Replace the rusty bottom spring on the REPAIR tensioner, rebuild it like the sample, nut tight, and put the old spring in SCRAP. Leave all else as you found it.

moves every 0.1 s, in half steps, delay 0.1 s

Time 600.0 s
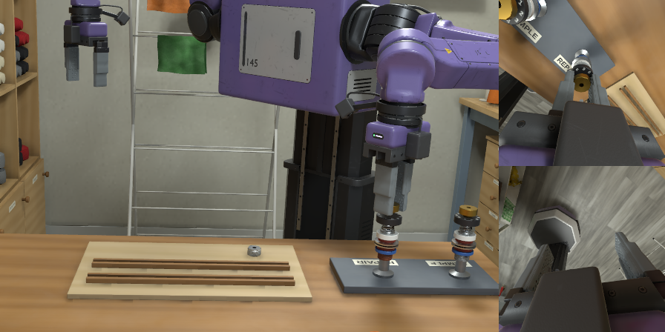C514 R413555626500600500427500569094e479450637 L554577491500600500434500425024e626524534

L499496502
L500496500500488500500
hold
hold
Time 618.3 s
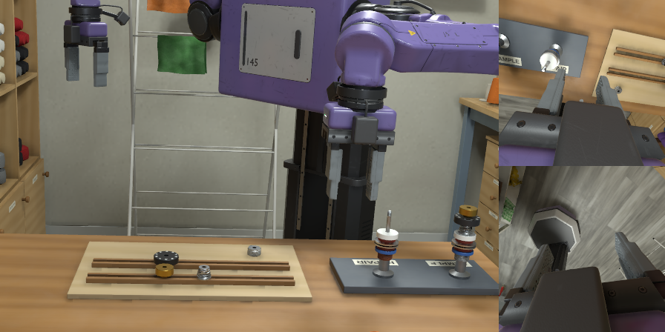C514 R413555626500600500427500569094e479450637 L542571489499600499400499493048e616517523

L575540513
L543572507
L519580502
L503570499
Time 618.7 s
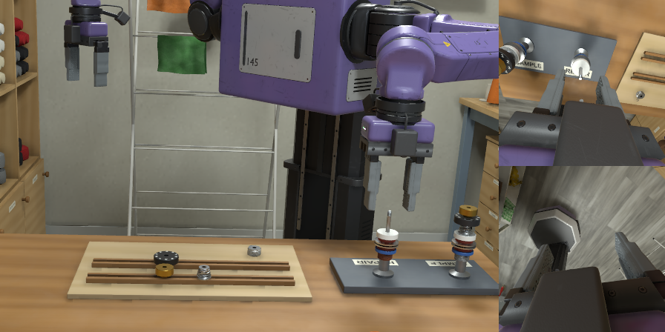C514 R413555626500600500427500569094e479450637 L554578491500600500400500493048e626518534

L500552500
L500528500
L502512501
hold
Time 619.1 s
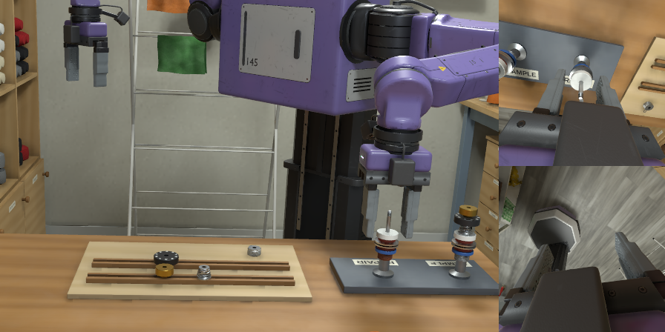C514 R413555626500600500427500569094e479450637 L554587491500600500400500493048e626518533

hold
hold
L500500500500500500460
L500498500500500500460
L500498500500500500469
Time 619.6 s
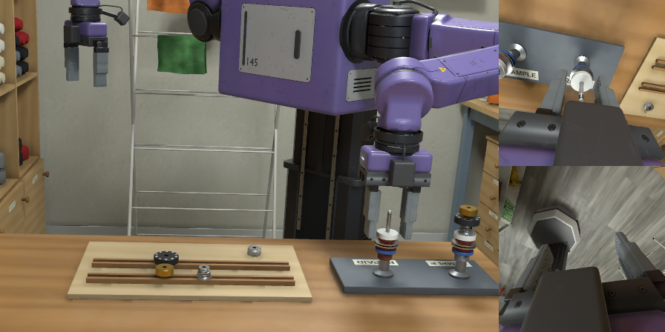C514 R413555626500600500427500569094e479450637 L554588491500600500400500493031e626518533

hold
L500496500
L500478500
L500454500
L499432502
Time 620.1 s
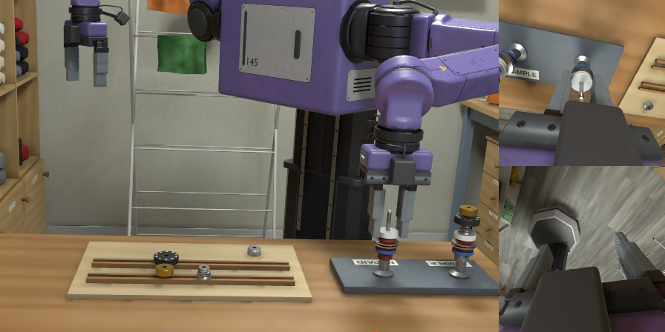C514 R413555626500600500427500569094e479450637 L554586491500600500400500493031e626518533

L493422501
L469436501
L439458502
L410492504
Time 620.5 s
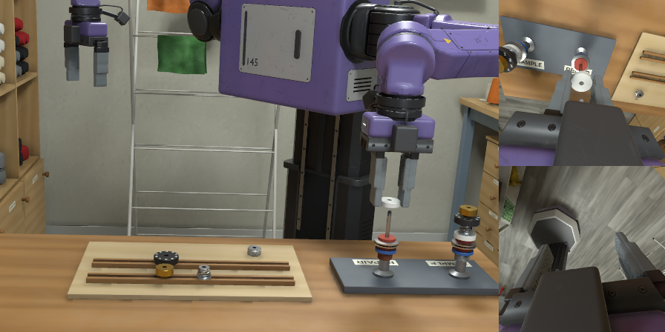C514 R413555626500600500427500569094e479450637 L553574491500600500400500493031e626518533

L392516504
L385532505
L385536505e412510439
L385536505e409516444
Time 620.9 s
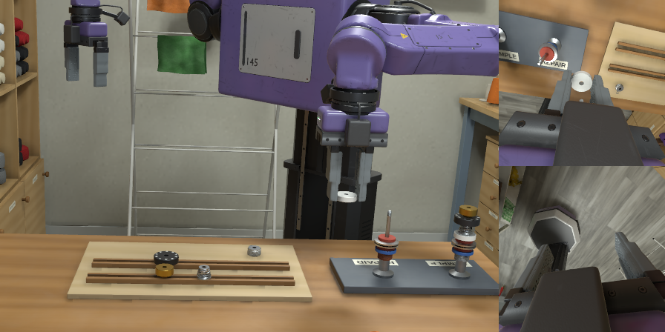C514 R412555626500600500427500569094e479450637 L535575492501600500400501493031e613518521

L384538507e402520449
L384536507
L382536506
L385536505
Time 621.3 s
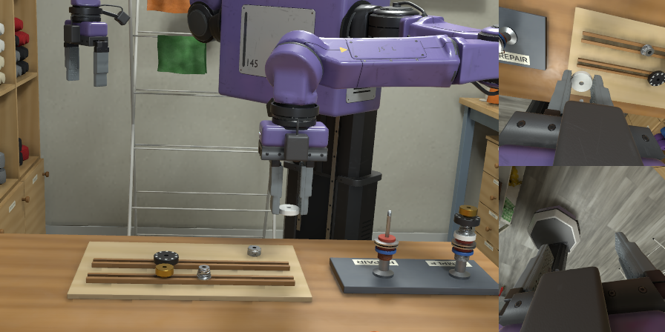C514 R413555626500600500427500569094e479450637 L514581493501600501400501493031e595520511

L385540505e390522479
L394550505e401528489
L407562505e409534497
L439568502e437532501
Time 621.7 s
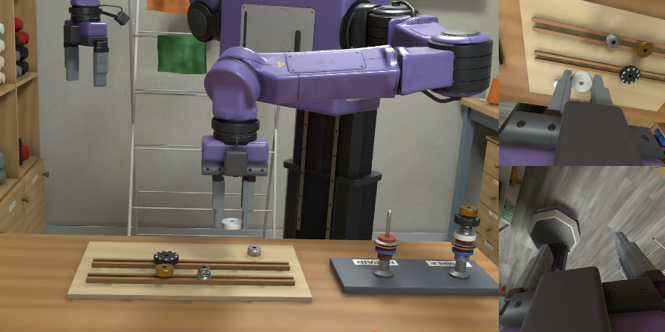C514 R412555626500600500427500569094e479450637 L494588494501600501400501493031e575524506

L469566501e467530504
L492552498
L501536498
L503518499
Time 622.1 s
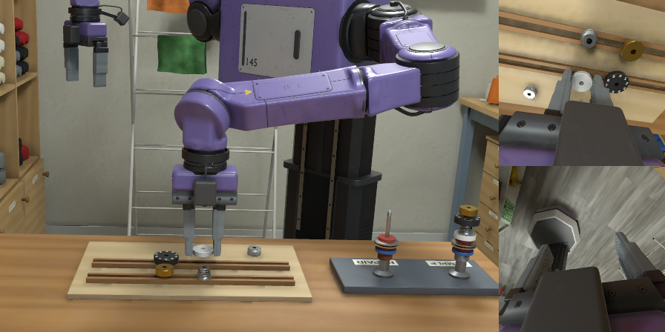C514 R412555626500600500427500569094e479450637 L485600495500600500400501493031e567529507

hold
L500502500
hold
hold
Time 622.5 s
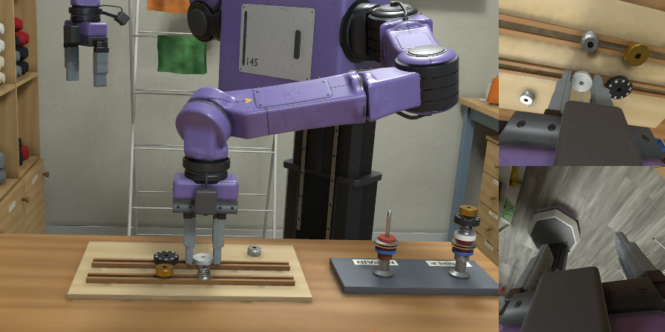C514 R412555626500600500427500569094e479450637 L486602494500600500400500493031e567530507

L500500500500500500517
L500498500
hold
hold
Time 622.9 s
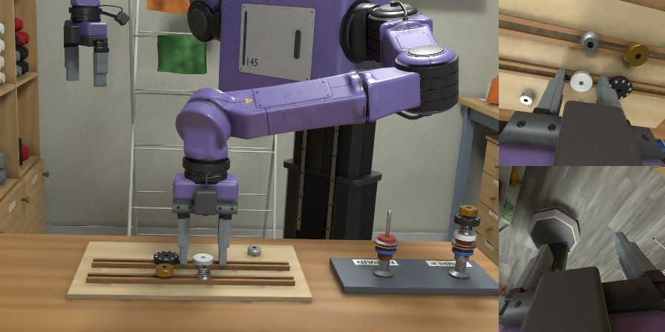C514 R413555626500600500427500569094e479450637 L485602494500600500400500493048e567530507

hold
L500498500
L502482501
L503458499
L521436499
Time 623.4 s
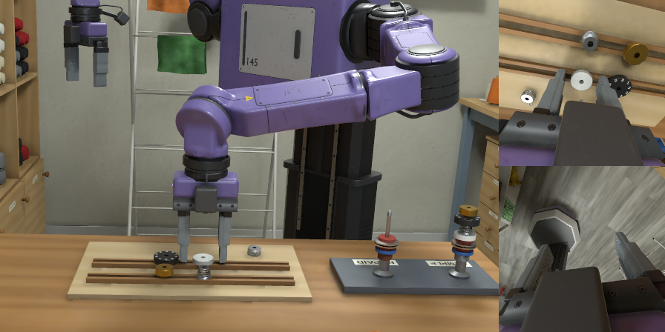C514 R412555626500600500427500569094e479450637 L486600494500600500400500493048e567530507

L552430498e561470498
L586434496e591474503
L608444496e609480512
L618452494
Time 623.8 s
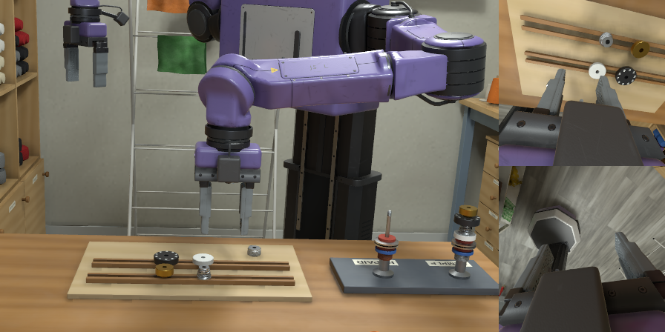C514 R412555626500600500427500569094e479450637 L496588494500600500400500493048e576524507

L622458495
L620458495
L620458495
L622456495
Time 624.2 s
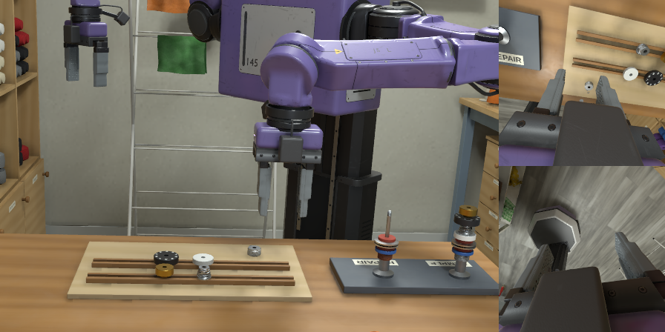C514 R412555626500600500427500569094e479450637 L517580493499600500400499493048e597520511

L622458495
L622458495
L622458495
L611480495
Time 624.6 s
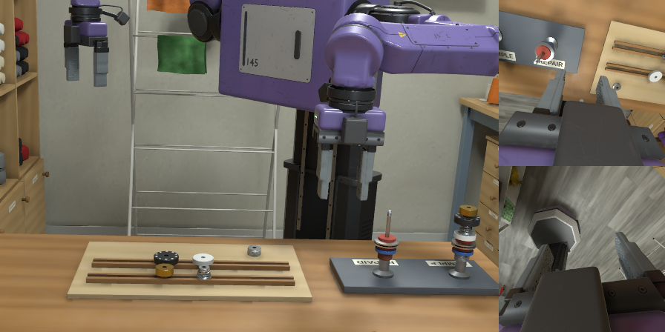C514 R413555626500600500427500569094e479450637 L539572492499600500400499493048e615518522

L588520495
L559560497
L529582498
L510582498
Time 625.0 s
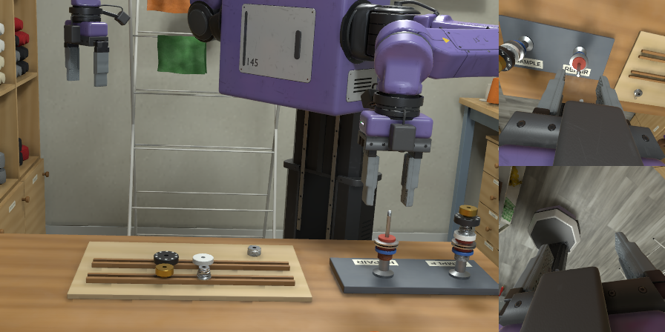C514 R413555626500600500427500569094e479450637 L554577491500600500400500493048e626518533

L501568498
L500546500
hold
hold
